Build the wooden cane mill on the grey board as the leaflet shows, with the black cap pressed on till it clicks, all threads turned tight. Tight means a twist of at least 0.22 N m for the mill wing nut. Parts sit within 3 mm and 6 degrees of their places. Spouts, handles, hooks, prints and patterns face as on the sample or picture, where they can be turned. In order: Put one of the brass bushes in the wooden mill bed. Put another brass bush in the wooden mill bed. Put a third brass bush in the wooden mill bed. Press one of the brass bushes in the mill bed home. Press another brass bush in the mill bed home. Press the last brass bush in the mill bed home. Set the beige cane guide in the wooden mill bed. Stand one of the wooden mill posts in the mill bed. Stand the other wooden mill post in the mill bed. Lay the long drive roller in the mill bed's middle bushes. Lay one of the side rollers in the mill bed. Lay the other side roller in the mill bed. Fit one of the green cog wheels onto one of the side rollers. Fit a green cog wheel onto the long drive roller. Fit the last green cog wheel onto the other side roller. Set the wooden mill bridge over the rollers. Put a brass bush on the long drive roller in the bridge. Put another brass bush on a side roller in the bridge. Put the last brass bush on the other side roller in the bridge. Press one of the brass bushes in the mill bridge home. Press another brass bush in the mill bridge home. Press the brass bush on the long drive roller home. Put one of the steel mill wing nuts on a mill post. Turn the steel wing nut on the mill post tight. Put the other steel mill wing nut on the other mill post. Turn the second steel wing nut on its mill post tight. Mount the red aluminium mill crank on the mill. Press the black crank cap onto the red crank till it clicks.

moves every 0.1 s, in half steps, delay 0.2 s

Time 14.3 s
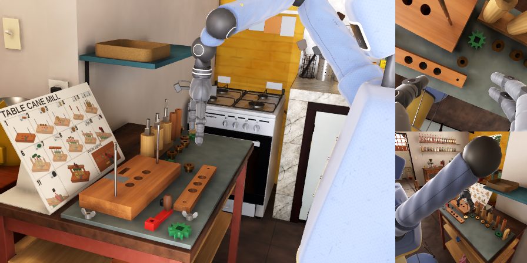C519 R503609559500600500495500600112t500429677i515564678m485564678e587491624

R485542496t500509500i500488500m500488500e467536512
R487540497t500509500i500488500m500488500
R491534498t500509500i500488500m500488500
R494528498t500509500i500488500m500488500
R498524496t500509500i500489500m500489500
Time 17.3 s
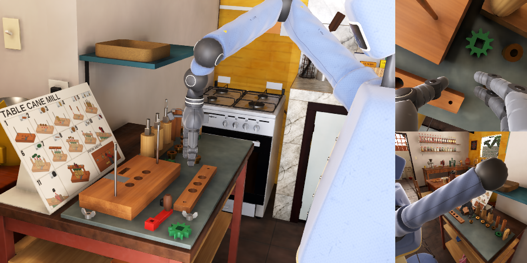C519 R499630561500600501495500600047t500465677i515533678m485536679e575505629

R498488490
hold
hold
R503498503
R510494523
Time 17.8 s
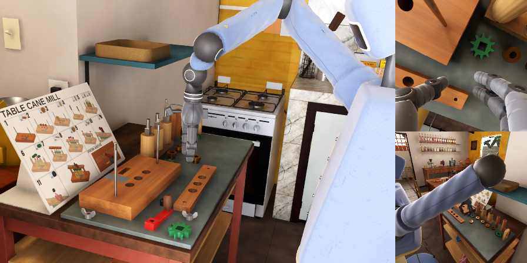C519 R498627559500600501495499600046t500465677i515533678m485534678e575502626

R515488548e544500525
R523484570e560502533
R525486574e562508537
R519502559e543514530
R509514533e518516519
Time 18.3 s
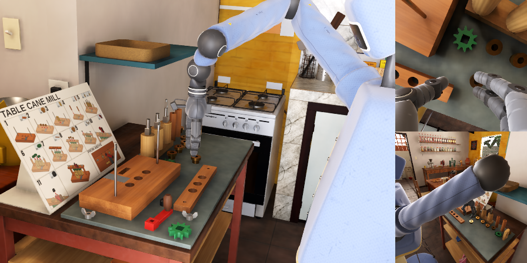C519 R502624571500600500495500600046t500465677i515533678m485534678e583502631

R503512513e505510509
hold
hold
hold
R501518498
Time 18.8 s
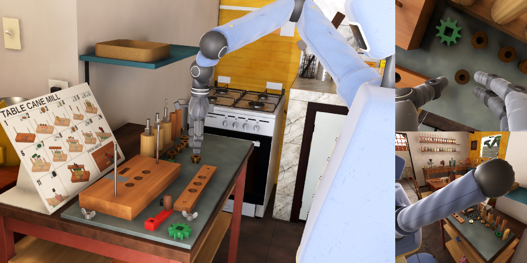C519 R504627578500600500495500600046t500465677i515533678m485534678e589505636

R501540498
R500546497
R501536496
R501518496
hold
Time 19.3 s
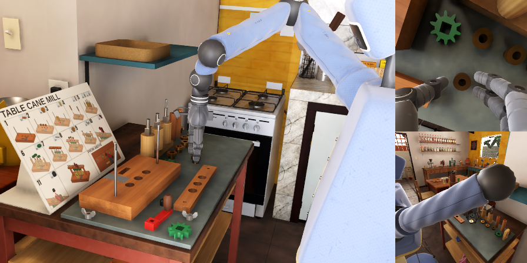C519 R504635578501600500495500600046t500465677i515533678m485534678e586509637

R501496498
hold
hold
hold
Rt500509500i500492500m500492500
Rt500512500i500488500m500488500
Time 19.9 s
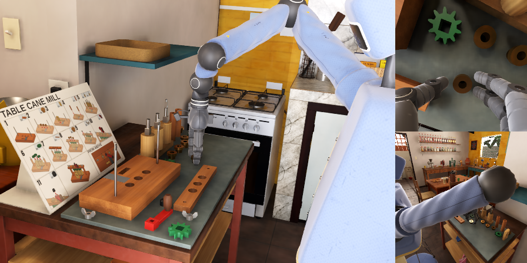C519 R504637578500600500495500600046t500465677i515533678m485534678e586510638

Rt500512500i500488500m500488500
Rt500503499i500498499m500498499
Rt500509496i500495498m500493497
Rt500517493i500489496m500488495
R501486496i500489496
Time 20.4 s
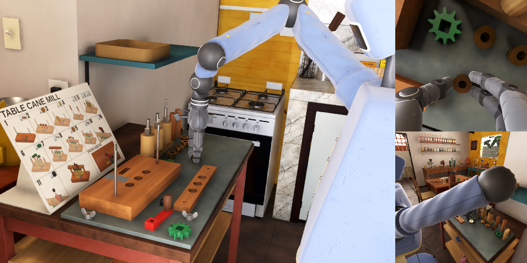C519 R504637578500600500495500600027t500475677i515524678m485525678e586510638

R499466492t500516494i500487496m500486496
R493454471500502503500e501472483
R483452438502504504500
R474454412505504504500t500518493i500486495m500485495
R469458398505504504500t500520491i500484494m500483494
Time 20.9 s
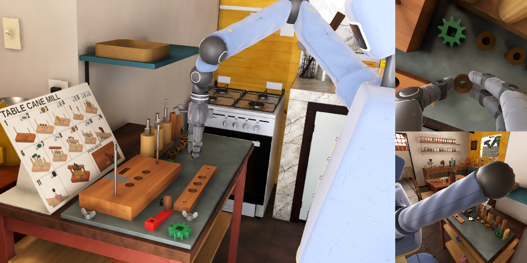C519 R503630574499600501496499600023t500478675i515523677m485524677e586506636

R467466394503506505500t500523490i500482493m500481493e438470440
R464472391503506505500e432472432
R457478394503506503500e425480427
R452486397502504501500e421490426
R440494403503502500500e418496423
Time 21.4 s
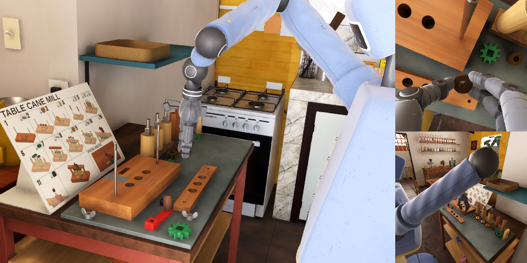C519 R494621546495600505501495600022t500478675i515522677m485523677e570497618

R427498413501498498500e419504422
R417500425498494496500e424512426
R407498443498492496500e433516433
R416506461498492496500e443522446
R439518477497492497500e455526466
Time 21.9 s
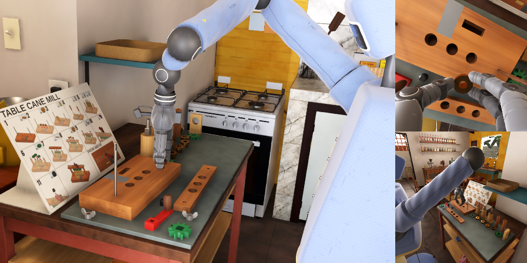C519 R474620523498600507500493600022t500478675i515522677m485523677e548495595

R465518490
R487506497499498502500
hold
hold
hold
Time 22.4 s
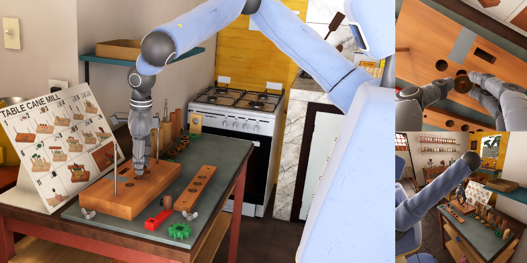C519 R462623518500600505495495600022t500478675i515522677m485523677e538499586

R494508498
R490516497
R493512497
R498506496
R503504497
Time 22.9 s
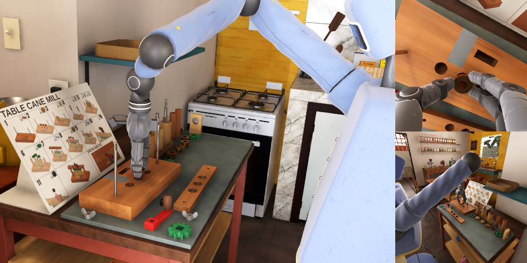C519 R461626518500600505495495600022t500478675i515522677m485523677e536501586

R503504497
R501504498
R500506497
R500508497
R500510497
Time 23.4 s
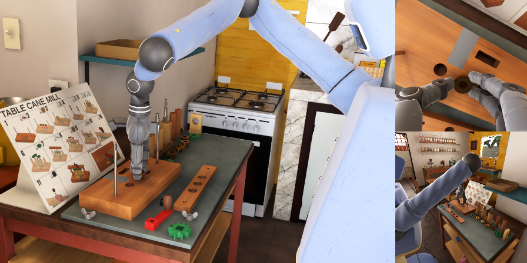C519 R461627518500600505495495600022t500478675i515522677m485523677e536502586

R501508498
R501506498
hold
hold
R500498497
hold
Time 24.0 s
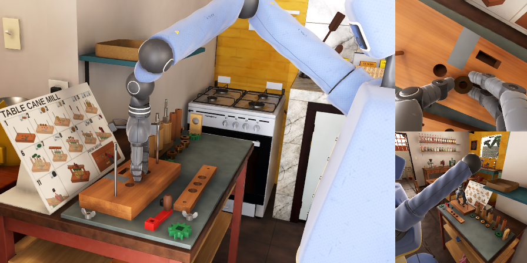C519 R461628518500600505495495600022t500478675i515522677m485523677e535503586

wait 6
Rt500515494i500487496m500486496
Rt500505499i500496499m500496499
Rt500499500i500501500m500501500
Rt500498500i500502500m500502500
Rt500497500i500503500m500503500
Rt500495500i500504500m500504500
Rt500489500i500509500m500508500
Rt500488501i500507500m500508500
R503498497t500488501m500504500
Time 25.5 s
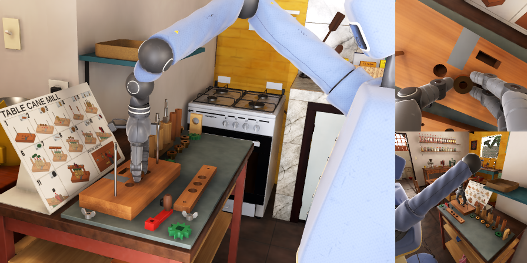C519 R461628518500600505495495600029t500475675i515526677m485527678e535503586

Rt500491501
R501496498t500494501
R500482497i500500501
R504468498502502501500t500501501
R525462504502516504500t500504500
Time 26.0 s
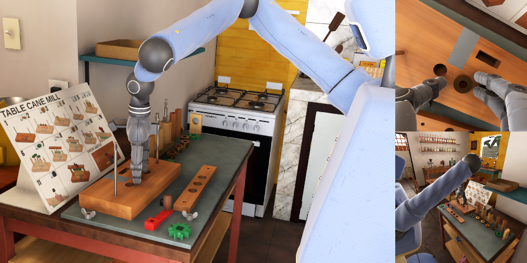C519 R461628518500600505495495600050t500461676i515533677m485534678e535502586

R547464515502532504500t500505500
R566472530501548506500
R574484542502556507500
R580490560501560508500e559500573
R575494573499558507500e568504581
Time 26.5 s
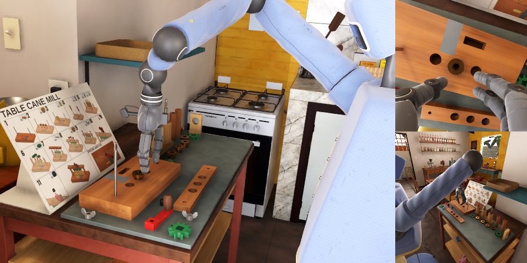C519 R470620522497600506518495598047t500464677i515533678m485534678e543498593

R567496585498556506500e573512585
R558498593496554505500e577518583
R549498601496556502500e588494563
R541500602496558502500e585488551
R534498602496560502500e577508557
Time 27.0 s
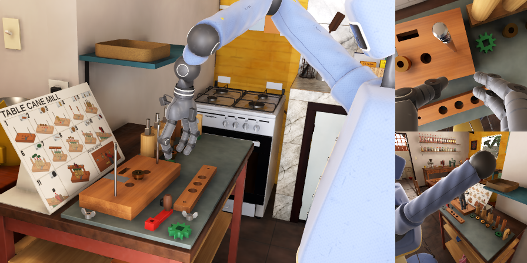C519 R489619544493599507567499574046t500465677i515533678m485534678e563500616

R531500602496560502500e571526562
R528502599496560502500e567530557
R528500599497562500500
R523498596497562500500
R517500596499562502500e555506527
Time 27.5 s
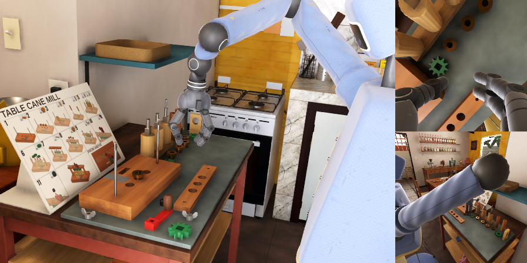C519 R498619573494600505597504526046t500465677i515533678m485534678e586502632

R505504599498560499500e541492510
R491506601500558497500e520506511
R472514595499552494500e487524510
R459520585501544496500e468526505
R462526559501530496500
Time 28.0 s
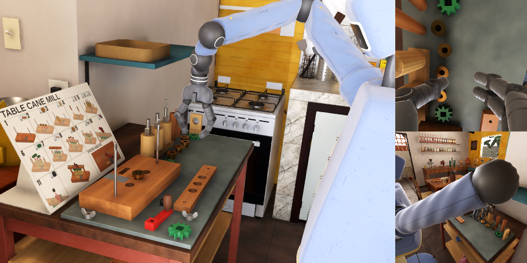C519 R500621604499600504593503463046t500465677i515533678m485534678e598507640

R474524533503518497500
R487514513
hold
R501496496
hold
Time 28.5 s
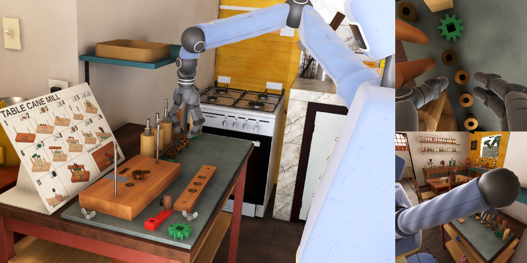C519 R493627616503600504583499444046t500465677i515533678m485534678e592510640

hold
R500502497
R501520498
R501538498501502498500
R501544498
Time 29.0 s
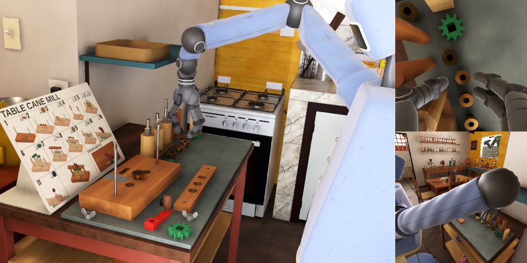C519 R493627616503600504583500445046t500465677i515533678m485534678e592511640

R501536498500500500500
R503518497
hold
R500496497
hold
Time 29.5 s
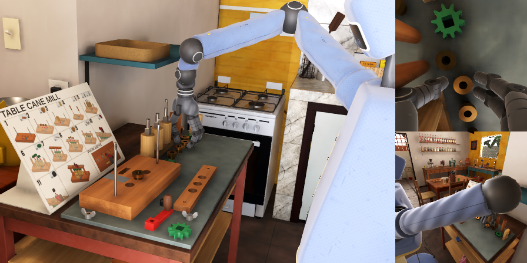C519 R493637616504600504583499444046t500465677i515533678m485534678e589516643

hold
hold
hold
R501496498
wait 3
Rt500509500i500491500m500493501
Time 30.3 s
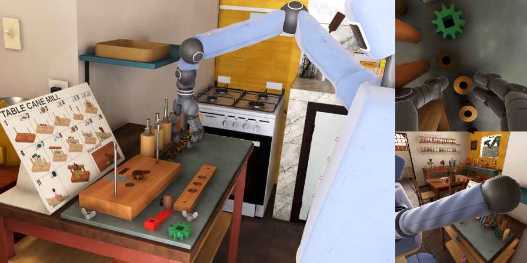C519 R493637617504600504583500444046t500465677i515533678m485534678e589516643

Rt500512500i500487500m500489501
Rt500513500i500488500m500488500
Rt500506500i500494500m500494500
Rt500504499i500496499m500496499
Rt500513494i500489496m500489496
Rt500521490i500483493m500483493
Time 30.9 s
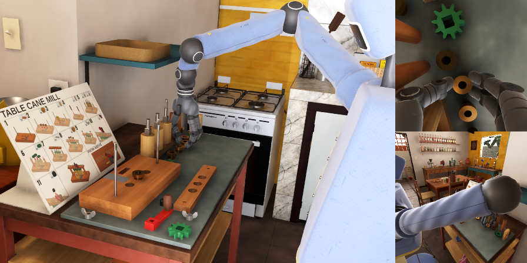C519 R493637616504600504583500444026t500476677i515523679m485525679e589516643

Rt500521491m500483494
R501486496t500521491i500482493m500482494e503492497
R502468494t500523490i500481492m500481493
R512458482500506503500
R529460461501512506500m500480493
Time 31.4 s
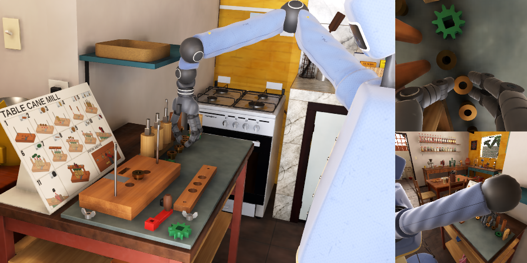C519 R493634616503600504583500444022t500478676i515521678m485524678e590514642

R537464438501514506500
R539468416501516506500e523486500
R528474402501516506500e508484493
R514478393499510504500e484484485
R500482389499504502500e462482474
